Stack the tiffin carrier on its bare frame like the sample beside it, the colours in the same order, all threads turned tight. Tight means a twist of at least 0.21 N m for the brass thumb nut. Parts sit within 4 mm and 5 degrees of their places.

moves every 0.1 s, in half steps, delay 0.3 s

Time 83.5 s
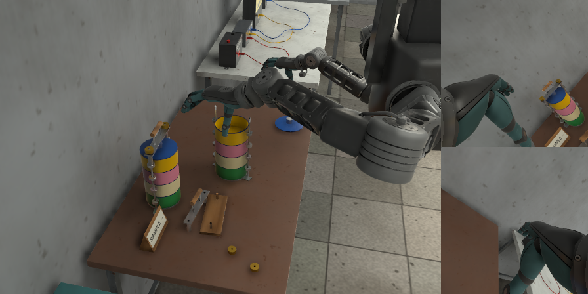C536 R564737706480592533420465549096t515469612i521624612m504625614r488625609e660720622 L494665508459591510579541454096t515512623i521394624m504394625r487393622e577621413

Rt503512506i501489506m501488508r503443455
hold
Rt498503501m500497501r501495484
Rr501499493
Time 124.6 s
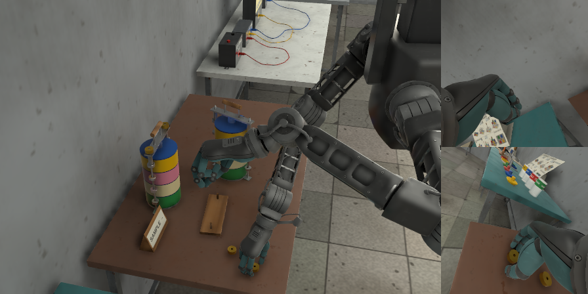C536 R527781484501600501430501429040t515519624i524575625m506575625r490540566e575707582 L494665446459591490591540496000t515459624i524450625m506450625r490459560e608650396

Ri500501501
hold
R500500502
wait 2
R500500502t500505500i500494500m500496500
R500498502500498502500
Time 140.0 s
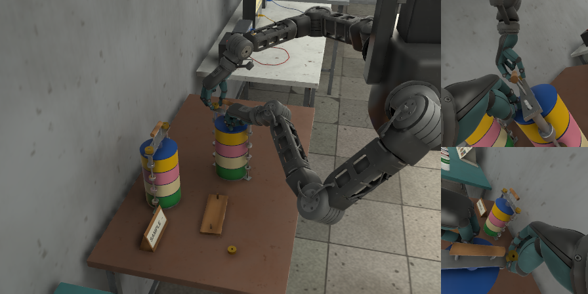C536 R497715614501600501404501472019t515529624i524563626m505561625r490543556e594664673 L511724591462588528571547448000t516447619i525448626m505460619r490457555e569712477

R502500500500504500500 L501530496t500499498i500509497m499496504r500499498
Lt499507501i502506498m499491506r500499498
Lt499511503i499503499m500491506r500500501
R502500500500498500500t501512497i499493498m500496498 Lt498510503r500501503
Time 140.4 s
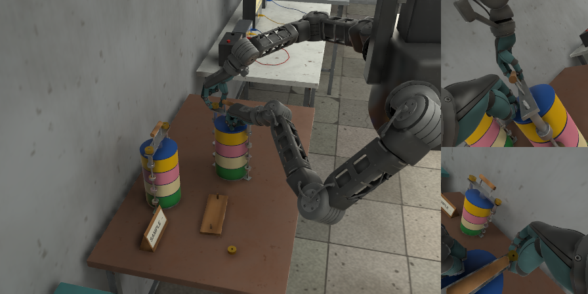C536 R497714614500600500400500504019t515529624i525563626m505562625r490543556e592665671 L512724591462588528571547448000t515448620i522446627m505461618r490456554e569712477

R502502500500494500500t500503499i500498499m500499499 L504530499r500502505
R502502500500482498500t500499500i500501500m500501500 Lr500502505
R502502500500454498500t500497500i500503500m500503500 Lm499493504
R502502500500430500500t500497500i500504500m500504500e514484511 Lr500500502
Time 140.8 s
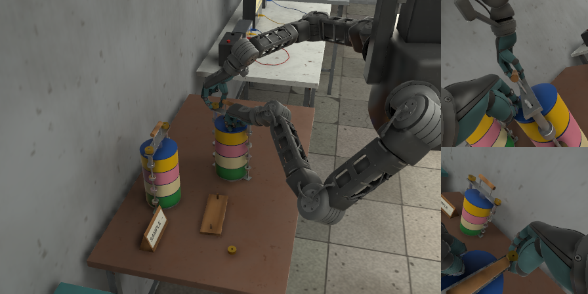C536 R497714614500600501400500504019t515528624i524562626m505561625r490543556e592665671 L511724590462588528571547448000t516450619i526446627m505458622r490457555e569712477

R504502501498420500500 L504532499
R502500500498418500500t500500499
R502500500500418500500t500501500i499502500m500502500r500498504
R502500498500416500500m501502500r500499505
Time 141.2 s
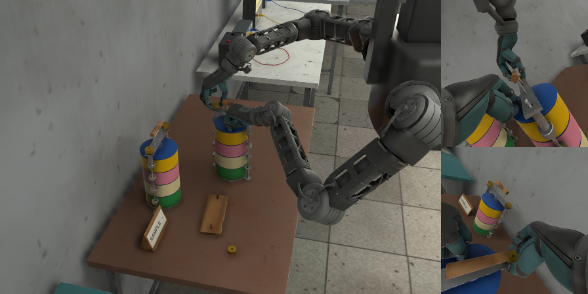C536 R497715614500600501406501466026t515524624i525566625m505565625r490543556e594662673 L511724590462588528571548449000t516452619i526446627m505458622r490458560e569712477

R504502499500412500500m501502501r500499505
R504502499500406500500r500499505
R504502501500398500500r500499505 Li498505498
R502500498500394500500r500499504e421504440
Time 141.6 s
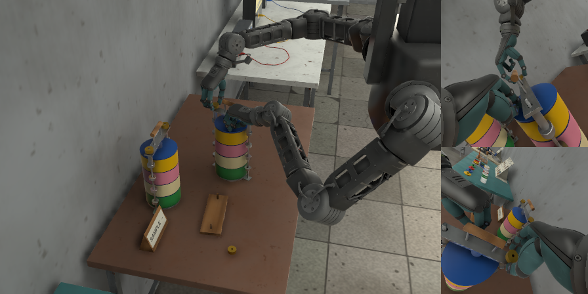C536 R496715614501600501441501419028t515525624i524568625m506567625r490542560e589665670 L511724590462588528571548449000t516453620i526445627m505457622r490458560e569712477

R502500498500426500500 Li498506498
R502500500500468500500
hold
hold
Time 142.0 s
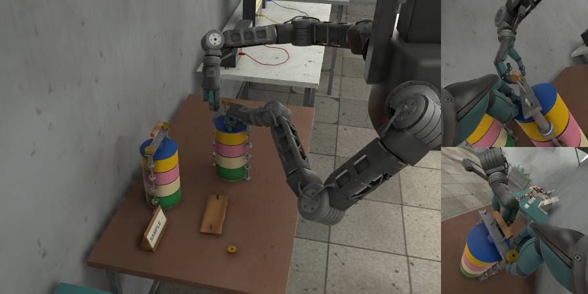C536 R497715614500600500509500400029t515525624i524569625m506568626r490541565e576666660 L511724590462588528571548448000t516453620i526445627m504457622r490458560e569712477

R502500498 Li498507498
hold
Rt500504500i500495500m500494500
R506502501502502500500
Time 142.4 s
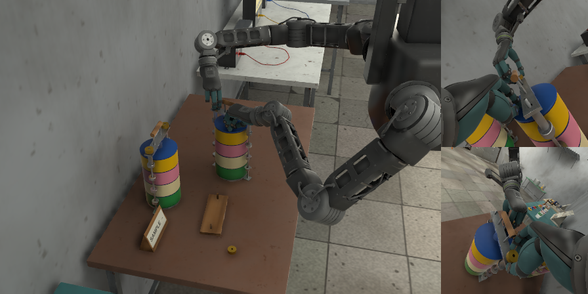C536 R497715614500600500516500401029t515525624i524569625m506568626r490540566e575666659 L511724590462588528571548448000t516453620i526445627m504457622r490458560e569712477

R506502503t500504500i500494500m500494500
Rt500501500i500498500m500498499
R504502503500502498500t501508498i499496499m500495498r500500499
Rt502514496i498493497m500492496r500500497
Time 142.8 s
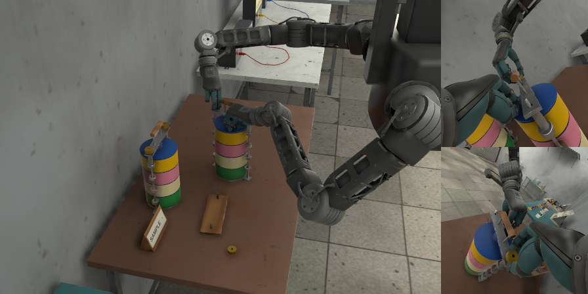C536 R497714614500600501515501401023t515527624i524565626m506564626r490540566e575666659 L511724590462588528571548448000t516453620i526445627m504457622r490458560e569712477

R504502503500524500500t502517495i498492497m500491496
R504502503500570500500r500500497
R504500503500600500500t502513496i499493498m499492497r500500497 Li497507498
R504500503500602502500t502515496i499492498e572480553
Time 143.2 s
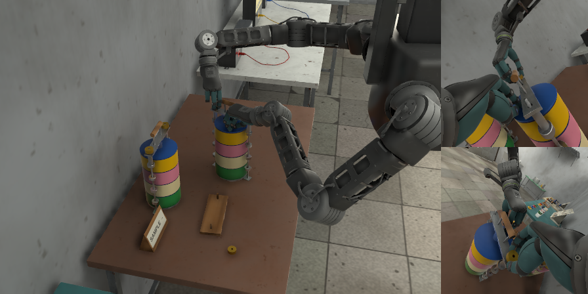C536 R497715614500600501513501401020t515529624i524564625m506563625r490540564e577666660 L511724590462588528571548448000t516453620i526445627m504457622r490458560e569712477

R504500503500596502500t503514496r500500497 Lm500495503
R504500501500590502500 Lt498501501i497508498m500497502r500500501
R502500500500584502500i498491497m500491496r500501497 Lt500487494i495515494m500503498
R502500500500580502500e521504510 Lt502474486i494522490m499510494r500500499
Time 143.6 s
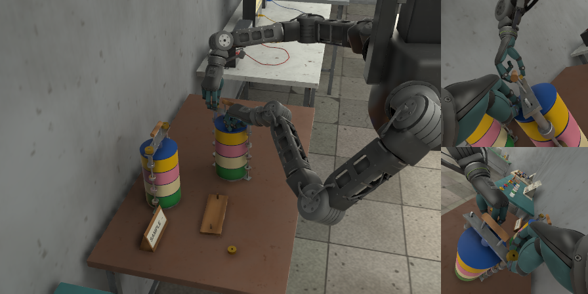C536 R497715614501600501456501410020t515530624i524565625m506564625r490541561e588665669 L511724590462588528571547448000t516453620i525446627m504456622r490458560e569712477

R502500500500584500500e509532497 Lt503472483i493524488m499511492r500499497
R502500498500590500500t501514496m500492497r500501498e496556485 Lt504474484
R502500500500582502500e491556480 Lt503474485m499509493r500499497
R502498500500548502500 Lm499506496
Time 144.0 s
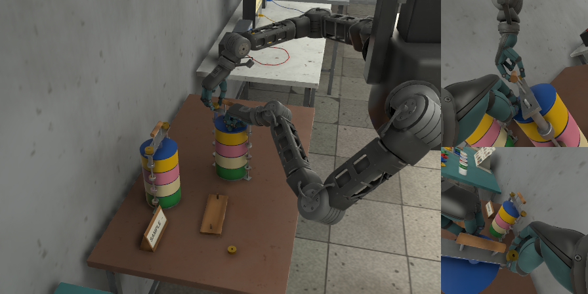C536 R497715614500600501412501452019t516530624i524565625m506563625r490541558e595663673 L511724591462588528571548448000t516450619i524446627m505457622r490458560e569712477

Rt501513496m500493497r500501500
R502500500500502500500t500509497i499494498m500495498 Lt503478485i493523489m499506496r500500499
Ri499493498 Lt502485490i494519492m499502498r500499498
R502500500t501511497 Lt500493495i496515495m499499501r500499498
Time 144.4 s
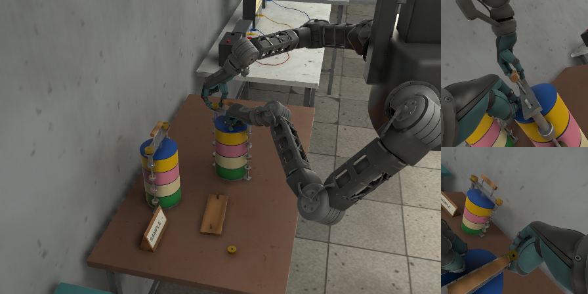C536 R497715614500600501400500504019t515529624i524565625m506563625r490542556e593672670 L511724590462588528571548449000t516446619i525446627m505460619r490457556e569712477

R502500500500498500500t500506499i499496499m500497499 Lt499500499i498511497m499494503r500499498
R502500500500494500500t500501500i500499500m500499500 Lt497508502i499507498m499491505r500499498
R502500500500480500500t500499500i500502500m500502500 Lt498510503i498505499m500490505r500500501
R504502499500450498500t500498500i500503500m500503500e512482512 Lt497509502m500491505r500501503
